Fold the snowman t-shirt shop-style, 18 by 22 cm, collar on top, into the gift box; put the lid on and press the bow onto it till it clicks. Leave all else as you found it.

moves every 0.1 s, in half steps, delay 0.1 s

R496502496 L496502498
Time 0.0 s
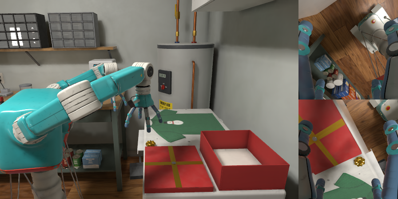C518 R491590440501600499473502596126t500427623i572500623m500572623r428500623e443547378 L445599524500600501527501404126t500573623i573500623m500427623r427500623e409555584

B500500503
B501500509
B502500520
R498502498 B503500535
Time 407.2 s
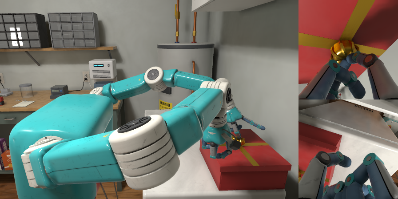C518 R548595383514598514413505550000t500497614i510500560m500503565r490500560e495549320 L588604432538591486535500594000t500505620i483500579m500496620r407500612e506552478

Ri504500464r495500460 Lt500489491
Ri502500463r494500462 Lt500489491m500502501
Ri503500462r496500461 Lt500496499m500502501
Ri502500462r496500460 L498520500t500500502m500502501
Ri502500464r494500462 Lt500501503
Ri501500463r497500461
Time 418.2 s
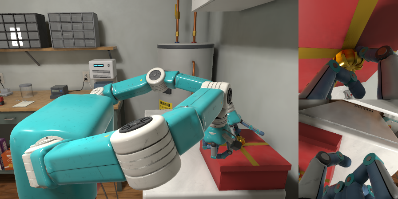C518 R548595383514598514413505550000t500497614i510500560m500503565r490500560e495549320 L587608432535592481548500588036t500524622i483500579m500474626r407500612e508553481

Ri502500462r495500460 Lt500499502
Ri504500464r494500462 Lt500498502
Ri501500463r496500461 Lt500496500
Ri502500462r496500460 Lt500495498
Ri504500464r494500462 Lt500494496
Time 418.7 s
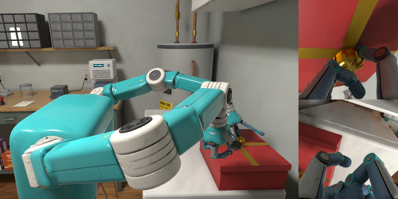C518 R548595383514598514413505550000t500497614i510500560m500503565r490500560e495549320 L587608432535592481548500588036t500524625i483500579m500474625r407500612e508553481

Ri502500463r497500461 L498504500
Ri502500462r496500460
Ri504500464r494500462 L500506500
Ri502500463r497500461 L500506498
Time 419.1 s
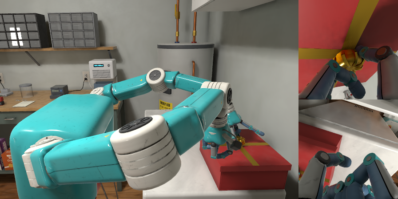C518 R548595383514598514413505550000t500497614i510500560m500503565r490500560e495549320 L587609432535592481548500588036t500524623i483500579m500474625r407500612e508554481

Ri503500462r496500460
Ri504500464r496500461
Ri502500463r495500460
Ri503500462r494500462
Ri504500464r496500461
Ri502500463r496500460 L498506500
Ri503500462r494500462 L500508500
Ri502500462r497500461 L500508498
Ri502500464r496500460 L500510498
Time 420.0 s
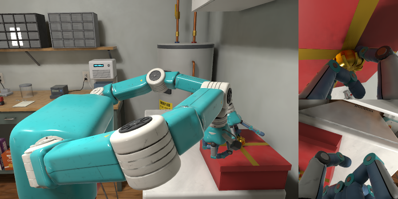C518 R548595384514598514413505550000t500497614i510500560m500503565r490500560e495549320 L588609432535592481548500588036t500524623i483500579m500474625r407500612e508554481

Ri501500463r494500462
Ri502500462r497500461
Ri504500464r496500460
Ri501500463r496500461
Ri502500462r495500460 L498508498
Ri504500464r494500462 L498506498
Ri502500463r496500461 L498504500t500500501
Ri502500462r496500460 L498502500t500499501
Ri504500464r494500462 L498502500t500498501
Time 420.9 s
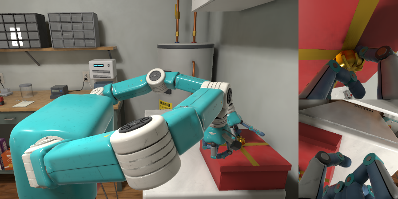C518 R548595383514598514413505550000t500497614i510500560m500503565r490500560e495549320 L588609432535592481548500588037t500525624i483500579m500474625r407500612e508554481

Ri502500463r497500461 L498500500t500496500
Ri503500462r496500460 L498500500t500495499
Ri504500464r494500462 L498500500t500494498
Ri502500463r497500461
Ri503500462r496500460
Ri504500464r496500461
Ri502500463r495500460
Ri503500462r494500462
Ri502500462r496500461 L498498500
Ri502500464r496500460
Ri501500463r494500462
Ri502500462r497500461
Ri504500464r496500460
Ri501500463r494500462
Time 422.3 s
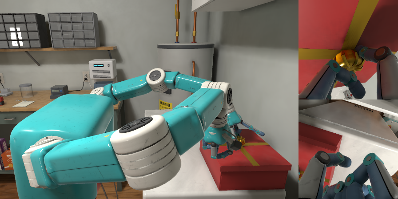C518 R548595383514598514413505550000t500497614i510500560m500503565r490500560e495549320 L588609432534592481548500588037t500524624i483500579m500474626r407500612e508554481

Ri502500462r497500461
Ri504500464r496500460 L498496498
Ri502500463r496500461
Ri502500462r495500460
Ri504500464r494500462
Ri502500463r496500461
Ri503500462r496500460
Ri504500464r494500462 L498496500
Ri502500463r497500461
Ri503500462r496500460
Ri504500464r494500462
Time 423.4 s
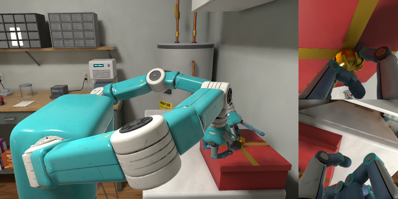C518 R548595383514598514413505550000t500497614i510500560m500503565r490500560e495549320 L587608432534592481548500588037t500524624i483500579m500474626r407500612e508554481

Ri502500463r497500461 L498496500
Ri503500462r496500460
Ri502500462r496500461
Ri502500464r495500460 L498494500
Ri501500463r494500462
Ri502500462r496500461
Ri504500464r496500460
Ri501500463r494500462
Ri502500462r497500461
Ri504500464r496500460 L498496500
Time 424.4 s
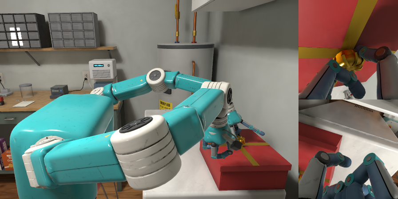C518 R548595383514598514413505550000t500497614i510500560m500503565r490500560e495549320 L587608432534592481548500588037t500524624i483500579m500474626r407500612e508554481

Ri502500463r494500462 L498490500
Ri502500462r497500461 L498484500
Ri504500464r496500460 L496482500
Ri502500463r496500461 L496482498
Ri503500462r495500460 L498484500
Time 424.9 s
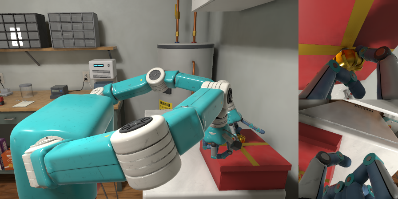C518 R548595383514598514413505550000t500497614i510500560m500503565r490500560e495549320 L587606432534592481548500588037t500524624i483500579m500474626r407500612e507552481

Ri504500464r494500462 L498490500
Ri502500463r496500461 L498498500
Ri503500462r496500460 L498504500
Ri504500464r494500462 L498510500
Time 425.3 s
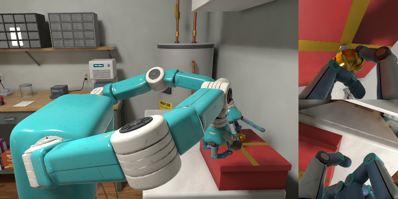C518 R548595383514598514413505550000t500497614i510500560m500503565r490500560e495549320 L587605432534592481548500588037t500524624i483500579m500474626r407500612e507552481

Ri502500463r497500461 L498512500
Ri503500462r496500460 L498512500
Ri502500462r494500462 L498510500
Ri502500464r497500461 L498504500
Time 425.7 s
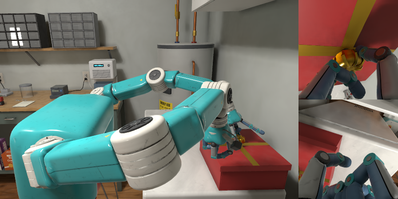C518 R548595383514598514413505550000t500497614i510500560m500503565r490500560e495549320 L587608432534592481548500588037t500524624i483500579m500474626r407500612e508553481

Ri501500463r496500460 L498500500
Ri502500462r496500462
Ri504500464r495500460 L498498500
Ri501500463r494500462
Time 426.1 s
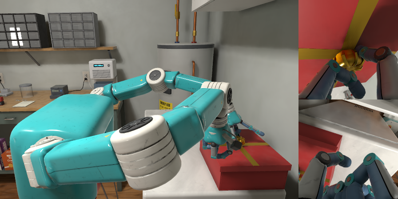C518 R548595383514598514413505550000t500497614i510500560m500503565r490500560e495549320 L587608432534592481548500588037t500524624i483500579m500474626r407500612e508553481

Ri502500462r496500461
Ri504500464r496500460 L498498500t500511500m500492500
Ri502500463r494500462 Lt500514499m500490500
Ri502500462r497500461 Lt500513498m500490500
Ri504500464r496500460 Lt500510499m500494499
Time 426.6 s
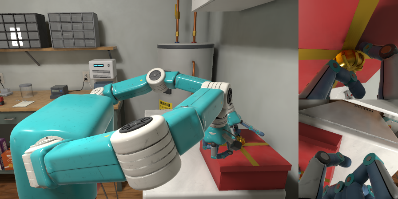C518 R548595383514598514413505550000t500497614i510500560m500503565r490500560e495549320 L587609432534592481548500588057t500536623i483500579m500466626r407500612e508553481

Ri502500463r494500462 Lt500503500m500499498
Ri503500462r497500461 Lt500499500
Ri504500464r496500460 Lt500497501m500501499
Ri502500463r496500462 Lt500497500
Ri503500462r495500460
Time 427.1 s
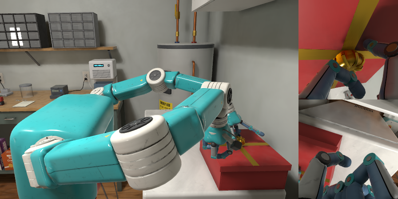C518 R548595383514598514413505550000t500497614i510500560m500503565r490500560e495549320 L587609432534592481548500588059t500538623i483500579m500465624r407500612e508553481

Ri504500464r494500462
Ri502500463r496500461
Ri503500462r496500460
Ri502500462r494500462
Ri502500464r497500461
Ri501500463r496500460 L498494500
Ri502500462r494500462 L498490500
Ri504500464r497500461 L498486500
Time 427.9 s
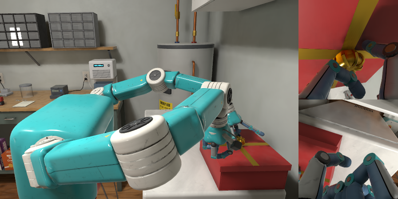C518 R548595383514598514413505550000t500497614i510500560m500503565r490500560e495549320 L587608432534592481548500588058t500536623i483500579m500465624r407500612e508553481

Ri501500463r496500460 L498482500
Ri502500462r496500462 L498478500
Ri504500464r495500460 L498474500
Ri502500463r494500462 L496476500
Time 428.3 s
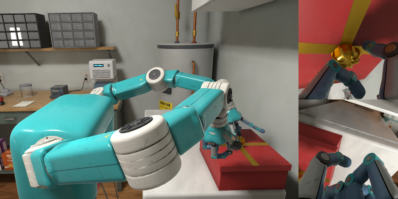C518 R548595383514598514413505550000t500497614i510500560m500503565r490500560e495549320 L587604432534592481548500588058t500536623i483500579m500465624r407500612e507552481

Ri502500462r496500461 L496478498
Ri504500464r496500460 L498484500
Ri502500463r494500462 L500488500
Ri503500462r497500461
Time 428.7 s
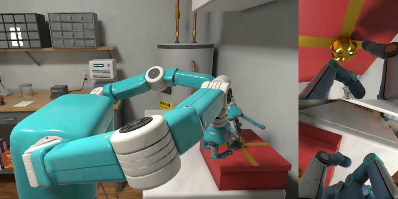C518 R548595383514598514413505550000t500497614i510500560m500503565r490500560e495549320 L587601432534592481548500588058t500536623i483500579m500465624r407500612e507551480

Ri504500464r496500460
Ri502500463r494500462
Ri503500462r497500461
Ri504500464r496500460 Lt500491500m500508499
Ri502500463r496500462 Lt500484503m500510502
Ri503500462r495500460 Lt500484503m500510502
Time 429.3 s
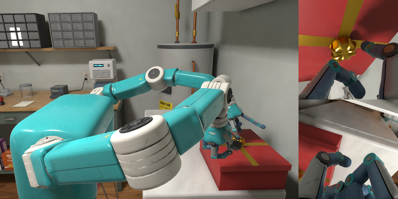C518 R548595383514598514413505550000t500497614i510500560m500503565r490500560e495549320 L587601432534592481548500588045t500529624i483500579m500470624r407500612e507551480

Ri502500462r494500462 Lt500481500m500511501
Ri502500464r496500461 Lt500482497m500514499
Ri501500463r496500460 Lm500515497
Ri502500462r494500462 Lm500516496
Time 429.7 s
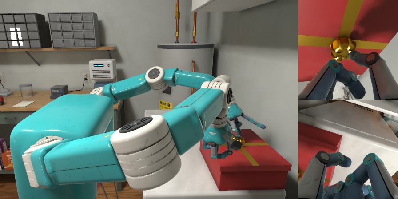C518 R548595383514598514413505550000t500497614i510500560m500503565r490500560e495549320 L587601432534592481548500588009t500507623i483500579m500484625r407500612e507551480

Ri504500464r497500461 Lt500498499m500514495
Ri501500463r496500460
Ri502500462r494500462 Lm500505498
Ri504500464r497500461
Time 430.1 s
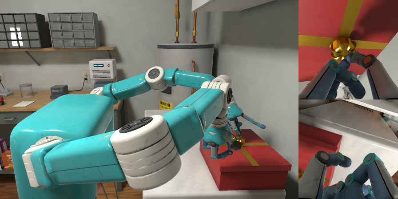C518 R548595383514598514413505550000t500497614i510500560m500503565r490500560e495549320 L587601432534592481548500588000t500506623i483500579m500496621r407500612e507551480

Ri502500463r496500460 Lt500497498
Ri502500462r496500462
Ri504500464r495500460
Ri502500463r494500462 L496502498t500497498
Ri503500462r496500461 L496508496
Ri504500464r496500460 L498508498
Ri502500463r494500462 L498508498
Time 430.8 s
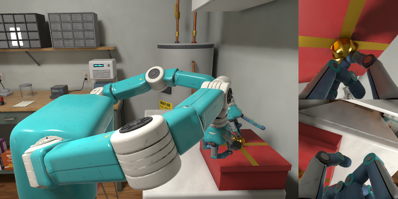C518 R548595383514598514413505550000t500497614i510500560m500503565r490500560e495549320 L587603432534592481548500588000t500506622i483500579m500496621r407500612e507552480

Ri503500462r497500461 L498506498
Ri504500464r496500460 L498504500
Ri502500463r494500462 L498508500t500493494
Ri503500462r497500461 L500510500
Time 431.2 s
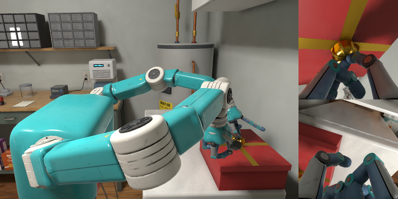C518 R548595383514598514413505550000t500497614i510500560m500503565r490500560e495549320 L587603432535592481548500588000t500505621i483500579m500495621r407500612e507552481

Ri502500462r496500460 L500512498t500493494
Ri502500464r496500462 L500516500t500496497m500504498
Ri501500463r495500460 L500518500t500497500m500506498
Ri502500462r494500462 L500522500t500498501m500506498
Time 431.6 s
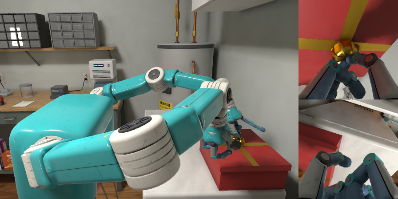C518 R548595383514598514413505550000t500497614i510500560m500503565r490500560e495549320 L587604431535591481548500588000t500505620i483500579m500496620r407500612e507552480

Ri504500464r496500461 Lt500496499
Ri501500463r496500460 Lt500493495
Ri502500462r494500462 L500522500502502504500t500490492
Ri504500464r497500461
Ri502500463r496500460 Lt500493495m500504498
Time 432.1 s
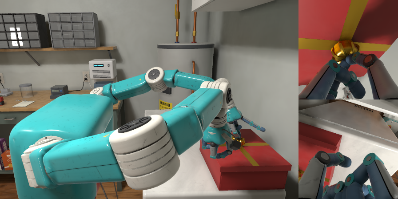C518 R548595383514598514413505550000t500497614i510500560m500503565r490500560e495549320 L587604431535592481548500588000t500504620i483500579m500496620r407500612e507553480

Ri502500462r494500462 Lt500497499
Ri504500464r497500461 L500524500t500499501
Ri502500463r496500460 L500526500
R502498500i503500462r496500462 L500530500t500497499e499508494
Ri504500464r495500460 L500532500t500493496m500505499
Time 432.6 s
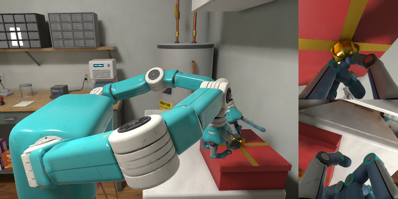C518 R548595384514598514413506550000t500497614i510500560m500503565r490500560e495549320 L587604431536591480548500588000t500504620i483500579m500495620r407500612e507552480

Ri502500463r494500462 Lt500489491
Ri503500462r496500461
Ri504500464r496500460 Lt500491493
Ri502500464r494500462 Lt500496499m500503500
Ri503500462r497500461 Lt500499501
Ri502500462r496500460 L502534502t500500502
Ri502500464r494500462 L502536502t500499502
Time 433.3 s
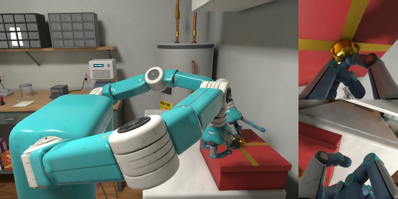C518 R548595383514598514413506550000t500497614i510500560m500503565r490500560e495549320 L587604431536591480548500588000t500504619i483500579m500496619r407500612e507552480

Ri501500463r497500461 L502540502t500495498
Ri502500462r496500460 L502542500t500492494
Ri504500464r496500462 L502544500t500491492
Ri501500463r495500460 Lt500490491
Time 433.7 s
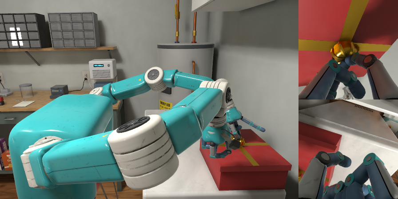C518 R547595383514598514413506550000t500497614i510500560m500503565r490500560e495549320 L587604431536591480548500588000t500503619i483500579m500495619r407500612e507552480

Ri502500462r494500462 Lt500492494
Ri504500464r496500461 Lt500497500m500502501
Ri502500463r496500460 L502540502t500496499
Ri502500462r494500462 L502534502t500497500
Ri504500464r497500461 L500528502t500498500
Ri502500463r496500460 L500522500
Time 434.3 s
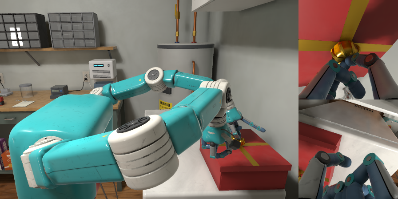C518 R547595383514598514413506550000t500497614i510500560m500503565r490500560e495549320 L587605431536591480548500588000t500503618i483500579m500495618r407500612e507552480

Ri503500462r494500462 L498516500m500501500
Ri504500464r497500461 L498510502
Ri502500463r496500460 L498504502
Ri503500462r496500462 L496500500m500502500
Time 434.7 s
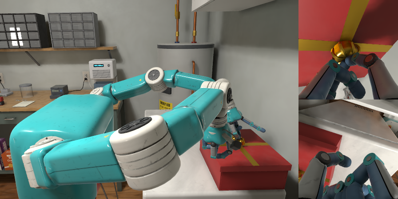C518 R548595383514598514413505550000t500497614i510500560m500503565r490500560e495549320 L587604431535592481548500588000t500503619i483500579m500494619r407500612e507552479

Ri504500464r495500460 L496494500
Ri502500464r494500462 L496492500
Ri503500462r496500461 L496488500
Ri502500462r496500460 L498486500
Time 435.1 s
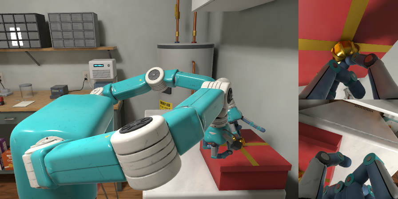C518 R548595383514598514413505550000t500497614i510500560m500503565r490500560e495549320 L587604431534592481548500588000t500504619i483500579m500493620r407500612e507552479

Ri502500464r494500462 L498486502
Ri501500463r497500461 L498490500
Ri502500462r496500460
Ri504500464r494500462
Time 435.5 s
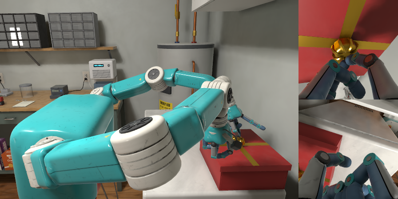C518 R548595383514598514413505550000t500497614i510500560m500503565r490500560e495549320 L587602432534592481548500588000t500504619i483500579m500493620r407500612e506551479

Ri501500463r497500461
Ri502500462r496500460 Lt500507501m500494502
Ri504500464r496500462 Lm500496500
Ri502500463r495500460 Lt500507501m500496500
Ri502500462r494500462 Lt500507501m500496500
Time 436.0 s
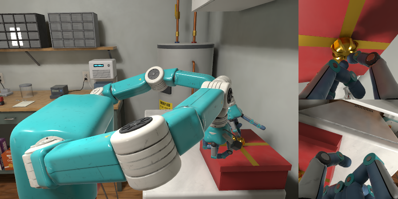C518 R548595383514598514413505550000t500497614i510500560m500503565r490500560e495549320 L587602431534592481548500588006t500510620i483500579m500490621r407500612e506551479

Ri504500464r496500461 Lt500507500m500495500
Ri502500463r496500460 Lt500507500m500495500
Ri503500462r494500462 Lt500507500m500494501
Ri504500464r497500461 Lt500507500m500493502
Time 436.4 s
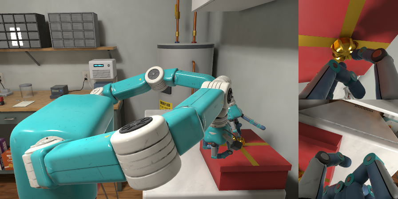C518 R548595383514598514413505550000t500497614i510500560m500503565r490500560e495549320 L587602431534592481548500588019t500518621i483500579m500485620r407500612e506551479

Ri502500463r496500460 Lt500507500m500493502
Ri503500462r494500462 Lt500507499m500493501
Ri504500464r497500461 Lt500509500m500493501
Ri502500464r496500460 Lt500510503m500493501
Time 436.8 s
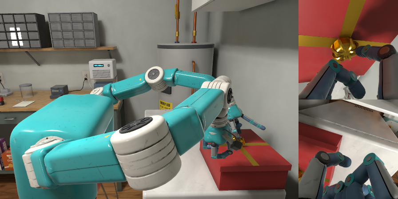C518 R548595383514598514413505550000t500497614i510500560m500503565r490500560e495549320 L587602431534592481548500588036t500527620i483500579m500477622r407500612e506551479

Ri503500462r496500462 Lt500508503m500493501
Ri502500462r495500460 Lt500505502m500493501
Ri502500464r494500462 Lm500493500
Ri501500463r496500461 L498498500
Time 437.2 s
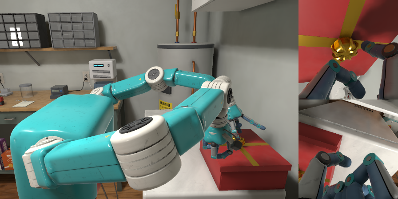C518 R548595383514598514413505550000t500497614i510500560m500503565r490500560e495549320 L587602431534592481548500588053t500536623i483500579m500469623r407500612e506551479

Ri502500462r496500460
Ri504500464r494500462 L498500502
Ri501500463r497500461 L498502502
Ri502500462r496500460 L498506502
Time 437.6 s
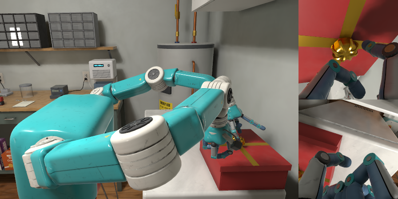C518 R548595383514598514413505550000t500497614i510500560m500503565r490500560e495549320 L587602432534592481548500588057t500536623i483500579m500466623r407500612e507551479

Ri504500464r494500462 L498508502
Ri502500463r497500461 L498512500
Ri502500462r496500460 L498514500
Ri504500464r496500462 L498514500
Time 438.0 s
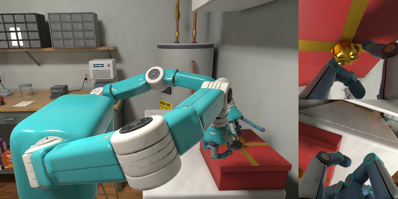C518 R548595383514598514413505550000t500497614i510500560m500503565r490500560e495549320 L587605432534592481548500588057t500536623i483500579m500466623r407500612e507552480

Ri502500463r495500460 L500510500
Ri503500462r494500462 L498508500
Ri504500464r496500461 L498506500
Ri502500463r496500460 L498504500
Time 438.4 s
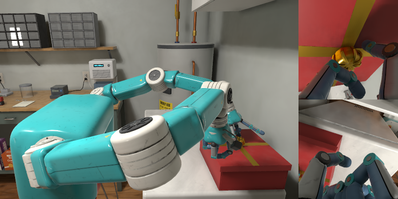C518 R548595383514598514413505550000t500497614i510500560m500503565r490500560e495549320 L587608432534592481548500588057t500536623i483500579m500466623r407500612e507553480

Ri503500462r494500462
Ri504500464r497500461
Ri502500464r496500460
Ri503500462r494500462
Ri502500462r497500461 Lt500491500m500505501
Ri502500464r496500460 Lt500490500m500504501
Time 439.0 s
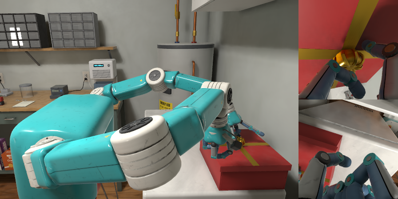C518 R548595383514598514413505550000t500497614i510500560m500503565r490500560e495549320 L587608432534592481548500588057t500536623i483500579m500466623r407500612e507553480

Ri501500463r496500462 Lt500490500m500504501
Ri502500462r495500460 Lt500494500m500505501
Ri504500464r494500462 Lm500505501
Ri501500463r496500461 Lt500498500m500506500
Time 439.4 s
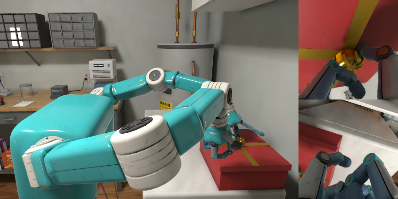C518 R548595383514598514413505550000t500497614i510500560m500503565r490500560e495549320 L587608432534592481548500588040t500525624i483500579m500471625r407500612e507553480

Ri502500462r496500460 Lt500497499m500507499
Ri504500464r494500462 Lt500496498m500508498
Ri502500463r497500461 Lt500495498m500508498
Ri502500462r496500460 Lt500494498
Ri504500464r494500462 Lt500493498
Ri502500463r497500461
Ri503500462r496500460 Lt500493498
Ri504500464r496500462
Ri502500463r495500460 L498496500
Ri503500462r494500462 L498494500
Ri504500464r496500461
Ri502500464r496500460 L498492500
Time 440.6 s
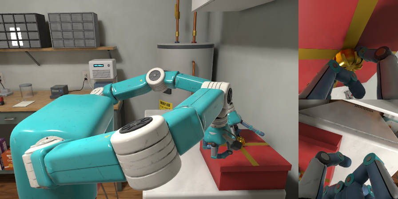C518 R548595383514598514413505550000t500497614i510500560m500503565r490500560e495549320 L587608432534592481548500588036t500523623i483500579m500473625r407500612e507553480

Ri503500462r494500462 L498492500
Ri502500462r497500461 L498492500
Ri502500464r496500460
Ri501500463r494500462
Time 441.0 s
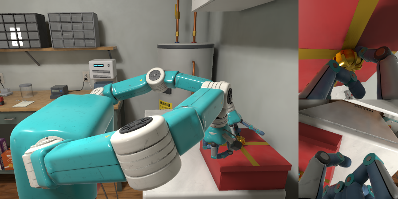C518 R548595383514598514413505550000t500497614i510500560m500503565r490500560e495549320 L587607432534592481548500588036t500523623i483500579m500473625r407500612e507553480

Ri502500462r497500461
Ri504500464r496500460
Ri501500463r496500462
Ri502500462r495500460 L498498500
Ri504500464r494500462 L498500500
Ri502500463r496500461 L498502500
